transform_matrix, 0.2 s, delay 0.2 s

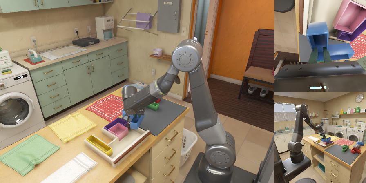R 529 -55 141, 12 -44 -89, 97 26 0, 17. Camera -8 695 807, 51 -72 -48, -82 -57 -3
matrix: -0.232 0.965 0.118 0.529 0.859 0.260 -0.441 -0.055 -0.457 -0.001 -0.890 0.141; gripper: 0.017

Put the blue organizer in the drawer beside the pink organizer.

matrix: 0.086 0.995 -0.042 0.516 0.888 -0.096 -0.449 -0.002 -0.451 0.002 -0.892 0.104; gripper: 0.020
